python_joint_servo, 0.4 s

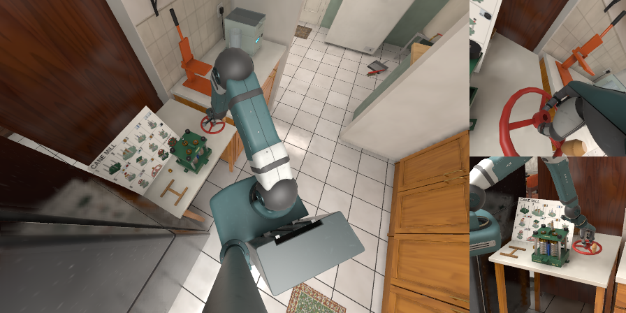R joints -5 50 107 -16 0, 627 63 148, 1 0 -100, 100 9 1, 11, tips 10 29 124, 18 65 125, 6 45 63. Torso joints 858. Base. Camera -1 151 929, 41 -15 -90, -35 -94 0
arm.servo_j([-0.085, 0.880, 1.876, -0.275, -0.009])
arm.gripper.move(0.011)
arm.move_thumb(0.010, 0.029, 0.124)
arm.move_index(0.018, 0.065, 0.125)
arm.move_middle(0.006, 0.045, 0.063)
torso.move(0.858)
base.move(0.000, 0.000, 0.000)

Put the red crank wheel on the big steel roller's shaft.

arm.servo_j([-0.163, 0.687, 1.964, -0.167, -0.004])
arm.gripper.move(0.000)
arm.move_thumb(0.021, 0.055, 0.114)
arm.move_index(0.020, 0.040, 0.114)
